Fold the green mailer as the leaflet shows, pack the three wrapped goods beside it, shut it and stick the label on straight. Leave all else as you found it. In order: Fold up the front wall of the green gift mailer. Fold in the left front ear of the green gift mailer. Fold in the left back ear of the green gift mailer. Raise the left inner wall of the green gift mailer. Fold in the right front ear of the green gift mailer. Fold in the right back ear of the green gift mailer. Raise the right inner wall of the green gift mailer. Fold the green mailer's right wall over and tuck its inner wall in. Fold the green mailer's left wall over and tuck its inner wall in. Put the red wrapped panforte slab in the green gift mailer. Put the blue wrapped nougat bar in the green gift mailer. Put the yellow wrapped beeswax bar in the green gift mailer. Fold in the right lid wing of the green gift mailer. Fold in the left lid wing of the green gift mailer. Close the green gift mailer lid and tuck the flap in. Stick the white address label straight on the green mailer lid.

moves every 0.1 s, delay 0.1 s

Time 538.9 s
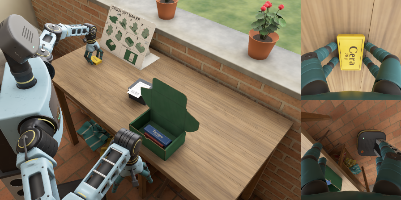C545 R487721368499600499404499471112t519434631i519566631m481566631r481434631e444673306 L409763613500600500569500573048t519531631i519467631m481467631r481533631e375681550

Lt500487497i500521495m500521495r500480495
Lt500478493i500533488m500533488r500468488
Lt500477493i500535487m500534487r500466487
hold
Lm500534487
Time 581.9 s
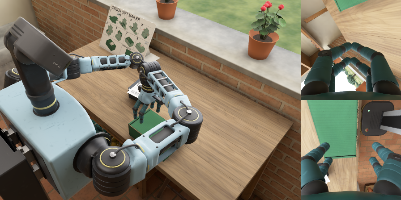C545 R500717447493599493431490428086t519449631i519551631m481551631r481449631e531659379 L527716483577551463495563577000t519507631i519494631m481493630r481506630e413675474

L510460516546497461500e475492509
L501466520550491467500e472491509
L491475524552486476500e470492508
L480486528553481486500e469492507
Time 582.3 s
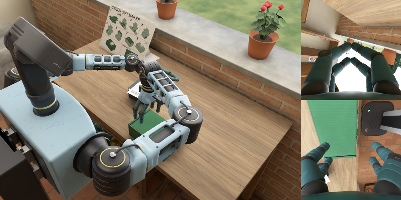C545 R500717447493599493431490428086t519449631i519551631m481551631r481449631e531659379 L531703488595529485510517598000t519508631i519494631m481493630r481506630e405672477

L469499530553479496500e469491506
L458513530551477508500i500503498e470492504
L448525528548477519500e471492503
L439533524544479529500e471491502
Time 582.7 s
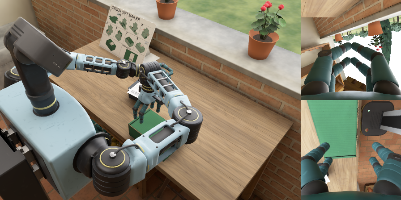C545 R500717447493599492431490428086t519449631i519551631m481551631r481449631e531659379 L522703499595523521489462592000t519508631i519494631m481493630r481506630e395669479

L432540518539482537500e473492501
L428543512533486542500e476492500
L428542505527490544500e478494499
L431538499521494543500e482494499
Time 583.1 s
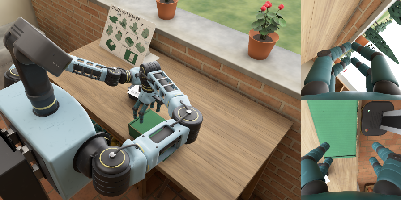C545 R500717447493599492431490428086t519449631i519551631m481551631r481449631e531659379 L500715505576540551495425566000t519507631i519494630m481493630r481506630e386666479

L438533495516497540500e485495499
L447526493511499534500
L459519493507500527500
L473512495504500518500
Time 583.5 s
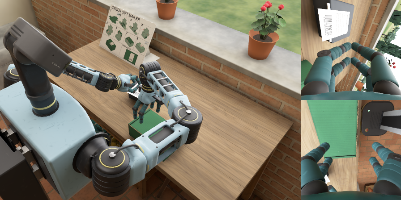C545 R500717447493599492431490428086t519449631i519551631m481551631r481449631e531659379 L481726505554557562526419552000t519507631i519494630m481493630r481506630e381664479

L486506496502500510500t500498499
hold
hold
hold
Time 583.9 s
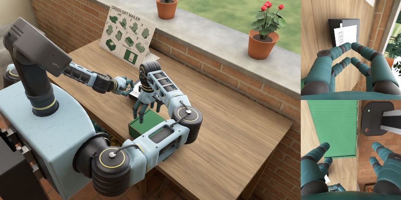C545 R500717447493599492431490428086t519449631i519551631m481551631r481449631e531659379 L475728504547562563536421550000t519507630i519494630m481493630r481506630e380664479

hold
L500506498503500499500i500503499m500502499r500498499
L500514498505500497500t500502500i500498500m500498500r500503500
L499520498506500496500t500506501i500493501m500493501r500508501
L499523499507500495500t500508501i500490501m500490501r500510501
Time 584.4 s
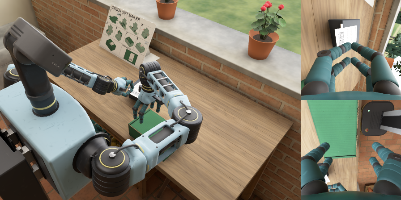C545 R500717447493599493431490428086t519449631i519551631m481551631r481449631e531659379 L475731504547559565535419548000t519508630i519493630m481492630r481508630e381666478

L499523498507500495500t500508501i500491501m500491501r500509501
L499523498507500495500t500506500i500493500m500493500r500506500
L499523498507500495500t500505500i500495500m500495500r500505500
L499523499507500495500t500505500i500494500m500495500r500505500
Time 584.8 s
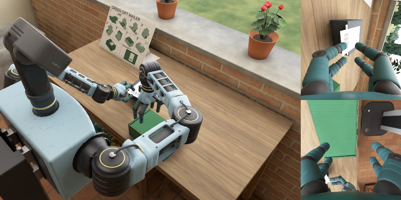C545 R500717447493599493431490428086t519449631i519551631m481551631r481449631e531659379 L475738504550552569531414542018t519517631i519483631m481482631r481517631e383671477

L502523502507500495500t500503500i500496500
L505522507507500496500m500498500r500502500
L510516513505500497500
L513510517m500501500r500499500
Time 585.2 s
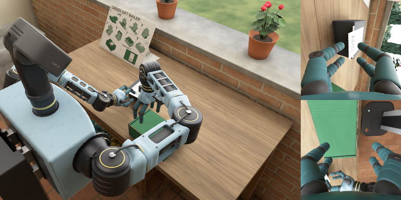C545 R500717447493599493431490428086t519449631i519551631m481551631r481449631e531659379 L477746506553543573526410535026t519521631i519479631m481479631r481521631e386677475

L511504514
hold
hold
Lt500494500i500506500m500505500r500495500
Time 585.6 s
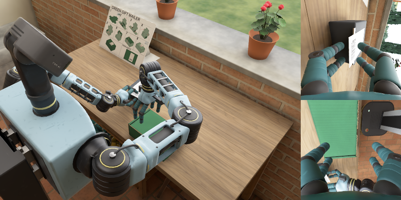C545 R500717447493599493431490428086t519449631i519551631m481551631r481449631e531659379 L479747510553542574525409534026t519521631i519479631m481479631r481521631e389678475

hold
Lt500494500m500505500r500494500
Lt500494500i500506500m500505500r500494500
Lt500494500i500506500m500505500r500494500
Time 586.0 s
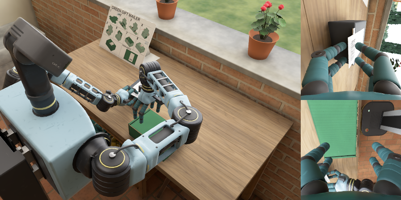C545 R500717447493599493431490428086t519449631i519551631m481551631r481449631e531659379 L479747510553542574525409534015t519515631i519484631m481484631r481515631e389678475

Lt500494500i500506500m500505500r500494500
Lt500494500i500506500m500505500r500494500
Lt500494500i500506500m500505500r500494500
Li500506500m500505500r500495500
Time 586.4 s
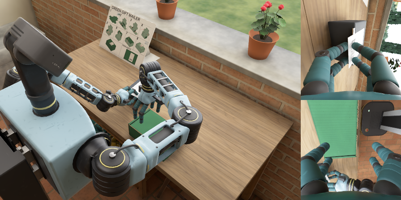C545 R500717447493599493431490428086t519449631i519551631m481551631r481449631e531659379 L479747510553542574525409534001t519508632i519491631m481490631r481509631e389678475

Lt500498499i500503499r500498499
Lt500494497i500508496m500507497r500493497
Lt500490495i500514493m500512494r500487493
Lt500488494i500517491m500516491r500483491
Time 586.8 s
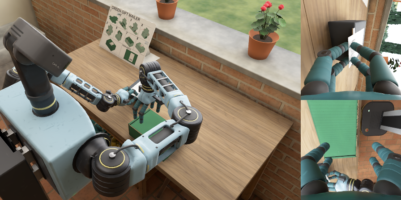C545 R500717447493599493431490428086t519449631i519551631m481551631r481449631e531659379 L479747510553542574525409534000t519506631i519493631m481493631r481506631e389678475

Lm500515492
Lr500485492
R501499498t500501500i500499500m500499500r500501500 L500497498
R506500496t500505501i500493501m500493501r500508501 L500479498
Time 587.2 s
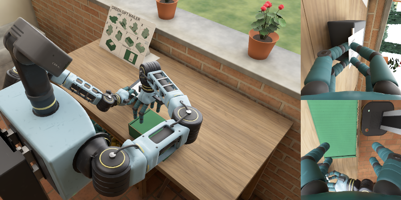C545 R500717447493599493431490428086t519449631i519551631m481551631r481449631e531659379 L479747510553542574525409534000t519505631i519493631m481493631r481506631e389678475

R511502494t500505500i500495500m500495500r500505500 L501459496
R516503492501500499500t500506501i500492501m500492501r500508501 L505449484
R517503491t500513499i500481499m500481499r500519499 L510450469501501499500
R518503491t500502500i500497500m500497500r500503500 L517464454501502499500e510495503
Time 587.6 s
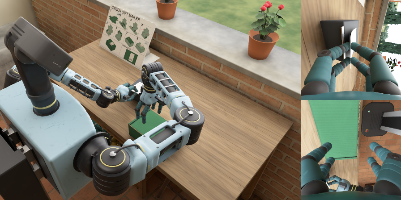C545 R503718446493600493431490428073t519455631i519544632m481544632r481456632e533660377 L480736508553543573525409534000t519505631i519494631m481494630r481506631e386673477

R519503491501500499500t500510499i500487498m500487498r500513498 L523479444501503499500e522505500
R520504492t500499500i500504500m500504500r500496500 L526490437501504499500e531512497
R520504492501500499500t500501500i500500499m500500499r500500499 L527496434501504499500e536517494
R519504491501500499500t500499500i500503500m500503500r500497500 L526497432502504499500
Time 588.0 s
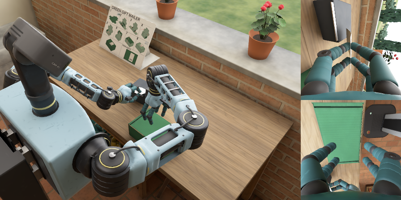C545 R509719444494600494431492428057t519463631i519535631m481536631r481465631e535660373 L487729492556541572526409533000t519505631i519494631m481494630r481506631e393675477

R519503491i500499500m500499500r500501500 L526497432502503499500
R519503491501500499500t500506499i500491499m500491499r500509499 L526497432501503499500
R519503492501500499500t500505500i500495500m500495500r500505500 L527497432501503499500
R519504492502500499500t500505500 L527498433501504499500
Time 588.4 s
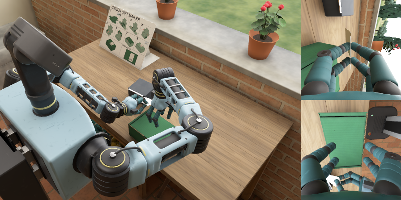C545 R516720441495600495431493428050t519466631i519532631m481532631r481468630e538660370 L497728468559540571526408530000t519505631i519494631m481494630r481506631e406682472

R519504492t500506500i500491499m500491499r500509499 L526497433501504499500
R518503492501500499500t500504500i500498500m500497500r500502500 L526497433501504499500i500514493m500512494e546518470
R518503492501500499500t500506499i500490499m500490499r500510499 L524497436501504499500e544516468
R518503492t500503501i500499501m500499501r500501501 L518498452
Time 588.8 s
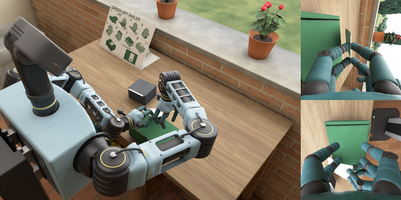C545 R522722439496600496431494428039t519472631i519527630m481527630r481473630e540660366 L505728448562538569526408528000t519505631i519494631m481494630r481506631e420689464

R518503492501500498500t500505499i500492499m500492499r500508499
R518503493t500503501i500499501m500499501r500501501 L503499488500501499500
R518503493501500498500t500506499i500491498m500491498r500509498
R518503493t500503501i500499501m500499501r500501501
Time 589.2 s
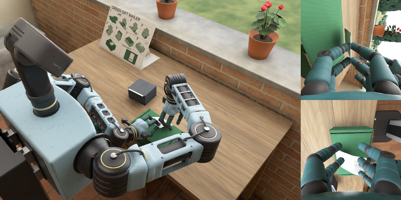C545 R527723437497600497431496428030t519476631i519522631m481522630r481478630e542660363 L508727441563538568526407527000t519505631i519494631m481494630r481506631e424690460

R518504492501500499500t500504499i500493499m500493499r500507499
R518504492501499499500t500511496i500484494m500484494r500516494
R518504492t500504501i500497501m500497501r500503501
R518503492501500499500t500501502i500501502m500501502r500499502
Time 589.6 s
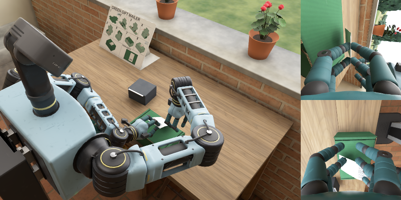C545 R534724435498600498431497427009t519485629i519510628m481510628r481490628e543661360 L508727441563537568526407527000t519505631i519494631m481494630r481506631e424690460

R518503493501500499500t500500502i500503503m500503503r500497503
R518503493501500499500t500501500
R517503493501500499500t500508497i500489496m500489496r500511496
R512502494501500499500t500503500i500499500m500499500r500501500
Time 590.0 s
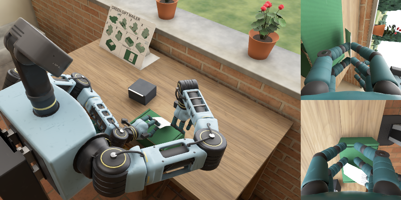C545 R540725433499600499431499427010t519486630i519512630m481512630r481488630e544661357 L508727441563537568526407527000t519505631i519494631m481494630r481506631e424690460

Rt500505498i500492497m500492497r500508497
Rt500497502i500503502m500503502r500496502
Rt500499501i500504502m500504502
Ri500505502m500505502
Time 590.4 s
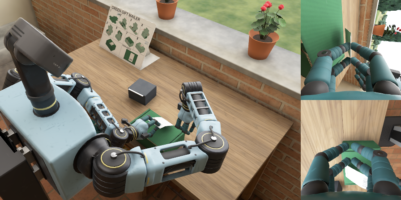C545 R542726432499600500431499427005t519488630i519509630m481509630r481491629e545661356 L508727441563537568526407527000t519505631i519494631m481494630r481506631e424690460

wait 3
R498499500
L498500501
hold
hold
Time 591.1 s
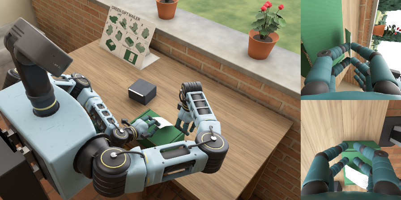C545 R542726432499600500431500427009t519488631i519513631m481513631r481488631e545661356 L508728441563537568526407527000t519505631i519494631m481494630r481506631e424690460

hold
hold
L498506498499500502500
R496500502 L497513496497500503500
R485501511 L496519494496500504500
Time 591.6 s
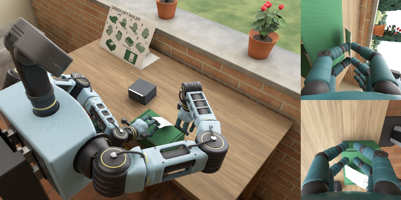C545 R542726432499600500431500427009t519488631i519513631m481513631r481488631e545661356 L508728441563538568527408528000t519505631i519494631m481494630r481506631e424691460

R472503522501500499500 L496521494495500504500
R462504531 L496519494494501505500
R457505535501500498500 L495516496493501506500
R456506536 L495513497493500507500
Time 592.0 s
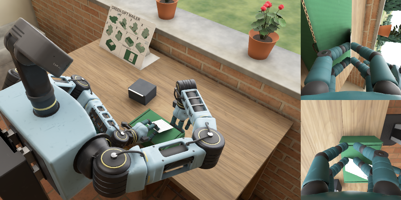C545 R534727439500600500431500427009t519488631i519513631m481513631r481488631e541662364 L507735439561545565531411532000t519505631i519494631m481494630r481506631e423693458

R457508534502500499500 L496511497492500507500
R464515528 L497507497494500506500
R471522521
R481527512
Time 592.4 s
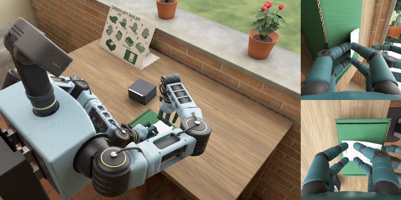C545 R522730449501600501431502427009t519488631i519513631m481513631r481488631e534664374 L506739438558554561537416539000t519505631i519494631m481494630r481506631e423693458

R489528507
R495525502
R498522500
R499519499
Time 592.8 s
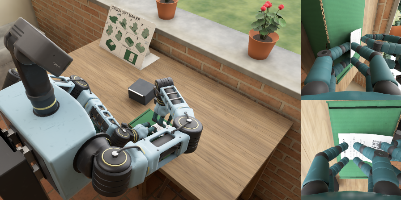C545 R518739452501600502431502427009t519488631i519513631m481513631r481488631e530668377 L506739438557555561538416539000t519505631i519494631m481494630r481506631e423693459

R499516499 Lt500491496i500510495m500509496r500488494
Lt500497499i500504499m500503499r500496499
R499508499500501499500 Lt500501500i500499500m500499500r500501500
Lt500503500i500497500m500497500r500503500
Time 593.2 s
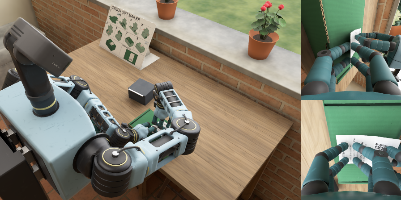C545 R518742452501600502431502427007t519488631i519511630m481511630r481488631e529670377 L506739438557555561538416539000t519506631i519493631m481493631r481507631e423693459

Ri500503502
Rt500499501m500503502
Ri500504502 Lt500501500m500500499
Li500501499m500501500
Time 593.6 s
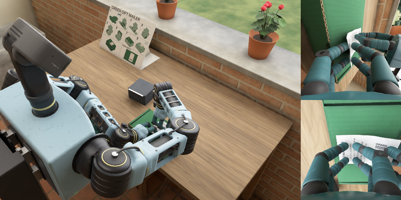C545 R518742452502600502431503428007t519488631i519511630m481511630r481488631e529670377 L506739438557555561538416539003t519508631i519489632m481491630r481509631e423693459

Rm500504502r500498501 Lt500503500i500499499m500499500r500502500
Rt500498501i500505502 Li500499498
Lt500502500
hold
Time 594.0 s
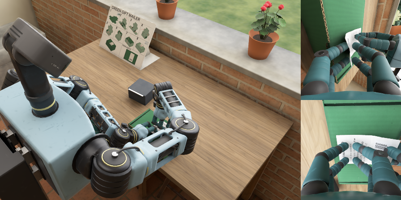C545 R518742452502600502431503428007t519488631i519511630m481511630r481488631e529670377 L506739438557555561538416539008t519511631i519487631m481490630r481510631e423693459

Rm500505502 Lt500503500i500499499m500497500r500503500
Ri500506503m500505503 Li500498499r500503500
Rt499497501r500497501 Lm500497500r500503500
Ri500507503m500506503 Li500499500
